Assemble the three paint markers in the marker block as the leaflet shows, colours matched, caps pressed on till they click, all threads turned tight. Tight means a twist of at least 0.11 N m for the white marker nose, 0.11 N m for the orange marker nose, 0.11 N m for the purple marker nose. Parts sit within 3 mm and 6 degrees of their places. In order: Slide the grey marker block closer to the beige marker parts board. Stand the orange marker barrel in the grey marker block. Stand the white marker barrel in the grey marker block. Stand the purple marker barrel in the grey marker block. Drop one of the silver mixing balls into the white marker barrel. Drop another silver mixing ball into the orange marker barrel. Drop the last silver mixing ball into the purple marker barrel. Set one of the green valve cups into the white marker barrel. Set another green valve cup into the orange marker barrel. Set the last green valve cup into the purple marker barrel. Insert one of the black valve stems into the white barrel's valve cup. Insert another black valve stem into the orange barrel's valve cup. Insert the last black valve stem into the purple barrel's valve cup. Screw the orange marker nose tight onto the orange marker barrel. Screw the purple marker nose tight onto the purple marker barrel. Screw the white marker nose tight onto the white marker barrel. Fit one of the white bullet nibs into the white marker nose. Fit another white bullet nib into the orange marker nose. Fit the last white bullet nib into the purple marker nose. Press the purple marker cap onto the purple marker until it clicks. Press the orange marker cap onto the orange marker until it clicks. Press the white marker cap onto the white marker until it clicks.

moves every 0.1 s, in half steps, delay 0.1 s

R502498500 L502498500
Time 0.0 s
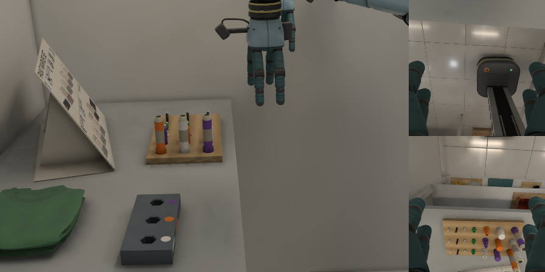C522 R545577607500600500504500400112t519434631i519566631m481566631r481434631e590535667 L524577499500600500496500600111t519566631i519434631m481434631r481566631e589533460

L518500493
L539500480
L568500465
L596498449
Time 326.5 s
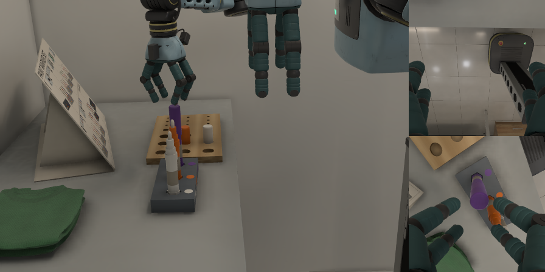C522 R475590540502600499587498450036t519474631i519526631m481525631r481475631e519546602 L519547420500600500501500600111t519566631i519434631m481434631r481566631e576527382

R509512614
R510534622502500502500
R510554620
R509572612
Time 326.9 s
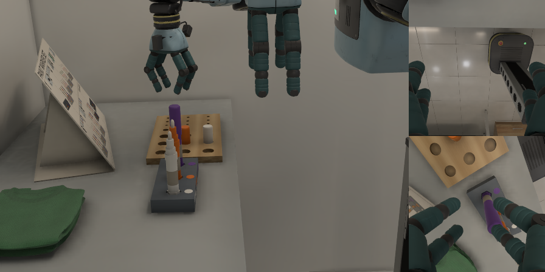C522 R476590556502600498587498450036t519474631i519526631m481526631r481475631e526545613 L519547420500600500501500600111t519566631i519434631m481434631r481566631e576527382

R508588600
R508600586502500502500
R507604568
R507600550
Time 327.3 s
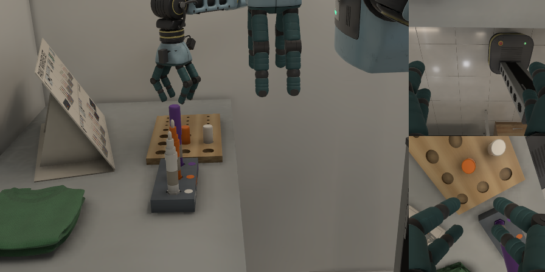C522 R477602572501600499587498450036t519474631i519526631m481526631r481475631e536546621 L519547420500600500501500600111t519566631i519434631m481434631r481566631e576527382

R505584530
R504566516
R503542508
R502524502
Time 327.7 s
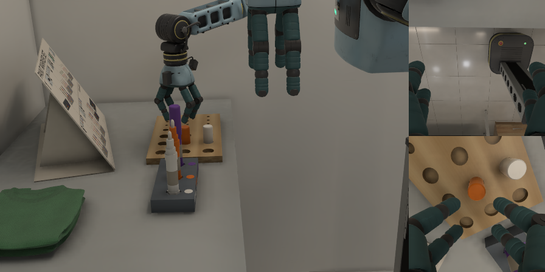C522 R477617579501600500587499450036t519474631i519526631m481526631r481475631e539550622 L519547420500600500501500600111t519566631i519434631m481434631r481566631e576527382

hold
R502502500
hold
hold
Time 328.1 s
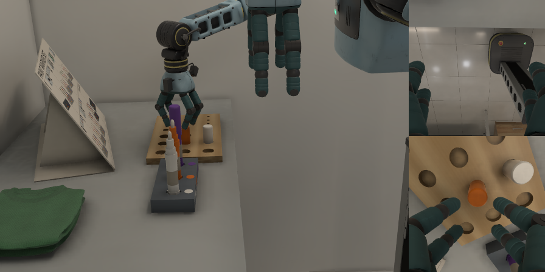C522 R477620579500600500587499450036t519474631i519526631m481526631r481475631e539551622 L519547420500600500501500600111t519566631i519434631m481434631r481566631e576527382

R504518500
R504534500
R504544500502500502500
R504538500
hold
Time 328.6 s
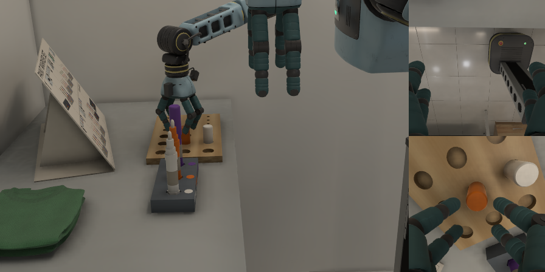C522 R478624579500600500587500450036t519474631i519526631m481526631r481475631e539552621 L519547420500600500501500600111t519566631i519434631m481434631r481566631e576527382

hold
R502504500
hold
hold
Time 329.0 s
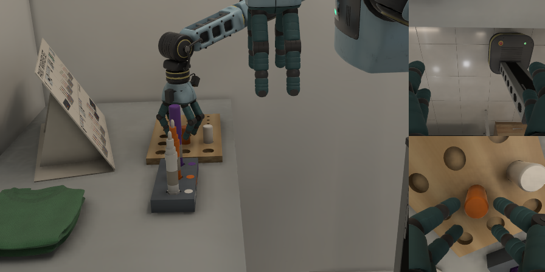C522 R478627579500600501587501450036t519474631i519526631m481526631r481475631e539553621 L519547420500600500501500600111t519566631i519434631m481434631r481566631e576527382

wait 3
R502498500
hold
hold
Rt500511500i500488500m500488500r500512500
hold
Rt500511500i500488500m500488500r500512500
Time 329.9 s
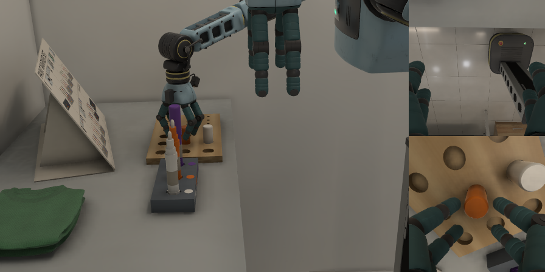C522 R478627579500600501587501450031t519477631i519524631m481524631r481477631e539553621 L519547420500600500501500600111t519566631i519434631m481434631r481566631e576527382

Rt500500499i500497499m500498499r500501499
Rt500504498i500490496m500495497r500505497
R502500500t500508496i500484493m500490495r500510495
R502492500t500510496i500484493m500489495r500511495
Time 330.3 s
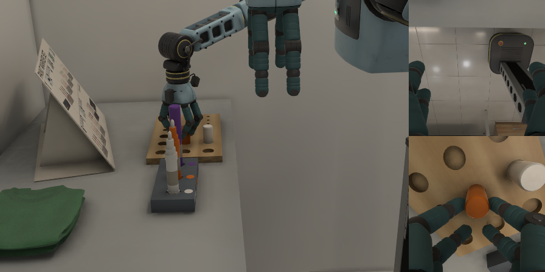C522 R478627579500600501587501450022t519481631i519519632m481514630r481486630e539553621 L519547420500600500501500600111t519566631i519434631m481434631r481566631e576527382

R502476500t500512496i500483493m500490496r500510496
R502452500
R502428500m500495498r500505498
R501406494
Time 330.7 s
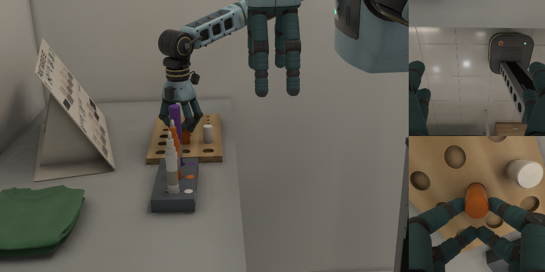C522 R478624578500600501587501450020t519482630i519518631m481506627r481494627e539552621 L519547420500600500501500600111t519566631i519434631m481434631r481566631e576527382

R500390482
R498382464
R499382446500500498500
R497388428
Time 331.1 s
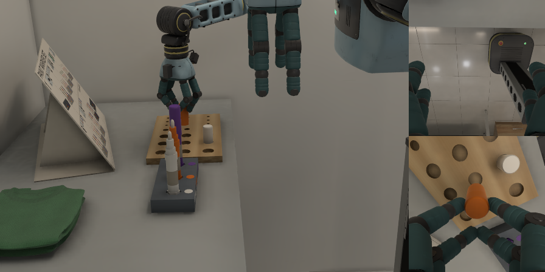C522 R477609576499600501587501450020t519482630i519518631m481506627r481494627e538548623 L519547420500600500501500600111t519566631i519434631m481434631r481566631e576527382

R497398414e444478461
R497408404
R496418396
R497426390
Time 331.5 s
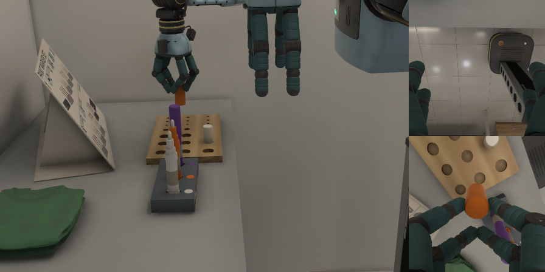C522 R477592564499600501587501450020t519482630i519518631m481506627r481494627e531544618 L519547420500600500501500600111t519566631i519434631m481434631r481566631e576527382

R497436384e432476422
R496446378e436468420
R496458374e437464410
R496472376498500500500e445462411
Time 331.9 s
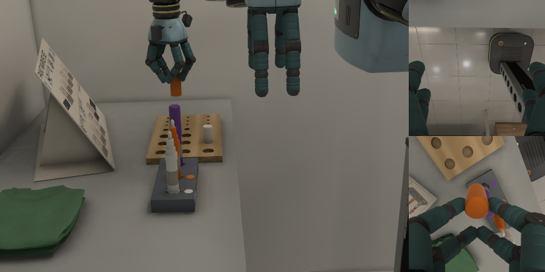C522 R476581546500600501587500450020t519482630i519518631m481506627r481494627e520541606 L519547420500600500501500600111t519566631i519434631m481434631r481566631e576526382

R496488380e453468408
R498506396
R498526418
R498536444
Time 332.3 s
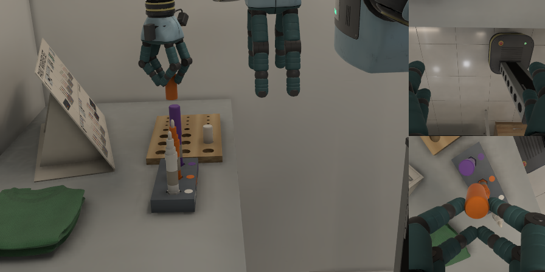C522 R474578526501600501587500450020t519482630i519518631m481506627r481494627e512536592 L519547420500600500501500600111t519566631i519434631m481434631r481566631e576526382

R501540468
R503532486
hold
hold
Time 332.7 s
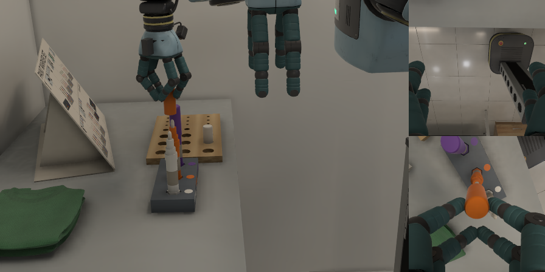C522 R474584518500600501587500450020t519482630i519518631m481506627r481494627e510538586 L519547420500600500501500600111t519566631i519434631m481434631r481566631e576526382

R502502502
hold
hold
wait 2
R502498504
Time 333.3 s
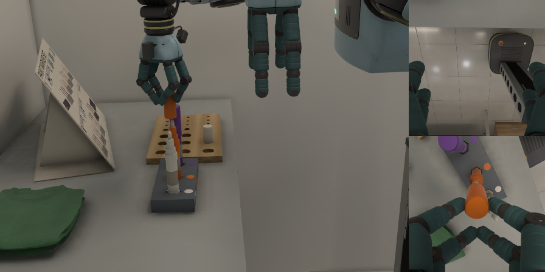C522 R474585518500600500587500450020t519482630i519518631m481506627r481494627e510538586 L519547420500600500501500600111t519566631i519434631m481434631r481566631e576526382

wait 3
R503512506500500498500
R505522510498500496500
R505532510
R505534508
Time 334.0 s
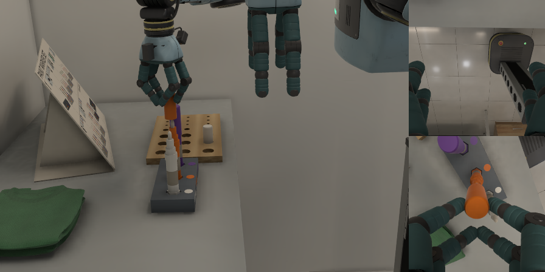C522 R474586519501600500587499450020t519482630i519518631m481506627r481494627e510539586 L519547420500600500501500600111t519566631i519434631m481434631r481566631e576526382

R503538506
R502538504
R502532504
R502522502500500500500
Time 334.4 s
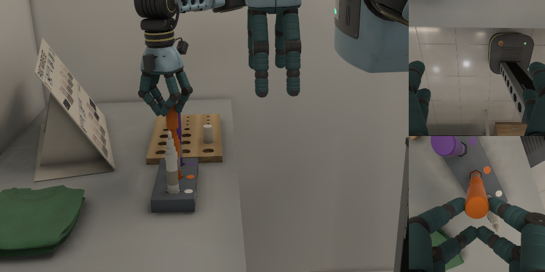C522 R474592520502600499587498450020t519482630i519518631m481506627r481494627e511541587 L519547420500600500501500600111t519566631i519434631m481434631r481566631e576526382

hold
hold
hold
hold
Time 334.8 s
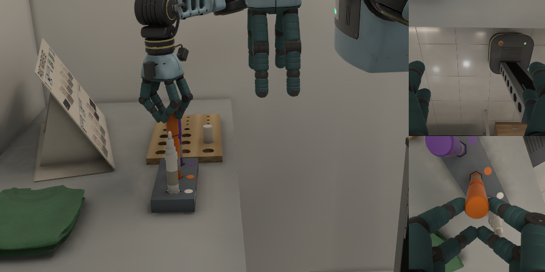C522 R474595520502600499587498450020t519482630i519518631m481506627r481494627e511543587 L519547420500600500501500600111t519566631i519434631m481434631r481566631e576526382

R502500502
R502502502
R502506502
R502508502
R502508502
hold
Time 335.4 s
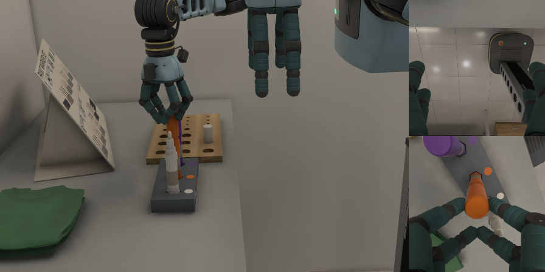C522 R474596519502600499587498450020t519482630i519518631m481506627r481494627e511543587 L519547420500600500501500600111t519566631i519434631m481434631r481566631e576526382

hold
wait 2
R502506502t500519492i500471486m500484491r500516491
R502512502t500529485i500458472m500471479r500529479
R502516502t500532482i500455466m500468474r500532474
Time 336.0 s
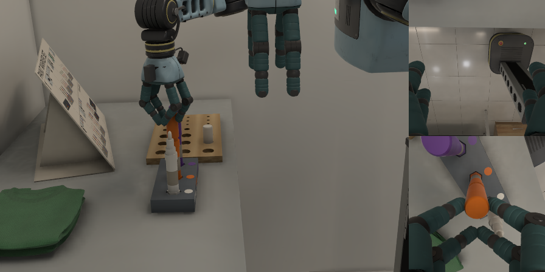C522 R474597519502600499587498450020t519482630i519518631m481506627r481494627e512543587 L519547420500600500501500600111t519566631i519434631m481434631r481566631e576526382

R502514502i500454466m500468474
R502512502i500454465
R504510502
R502510504
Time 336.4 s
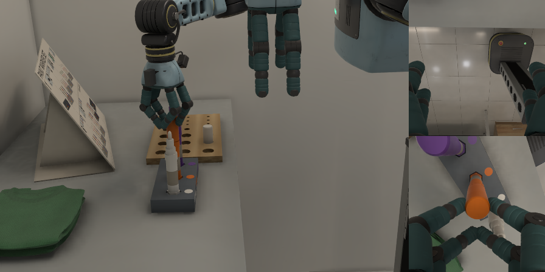C522 R474599519502600499587498450018t519483630i519518631m481505627r481495627e512544586 L519547420500600500501500600111t519566631i519434631m481434631r481566631e576526382

R502512504
hold
hold
R502510502
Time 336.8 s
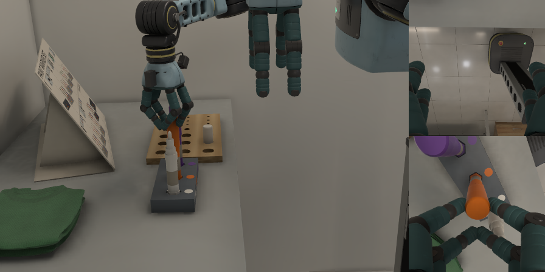C522 R475599519502600499587498450018t519484630i519518631m481505627r481495627e512544586 L519547420500600500501500600111t519566631i519434631m481434631r481566631e576526382

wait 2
R502502502
R502496502
R500492502
R500490502
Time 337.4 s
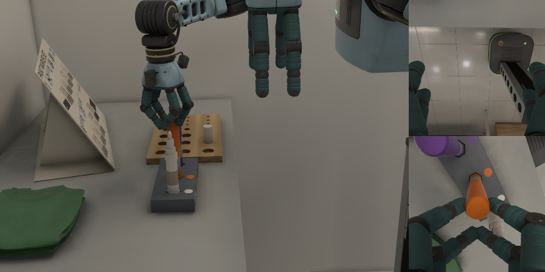C522 R475599519502600500587498450018t519484630i519518631m481505627r481495627e512544586 L519547420500600500501500600111t519566631i519434631m481434631r481566631e576526382

hold
hold
R504496504
hold
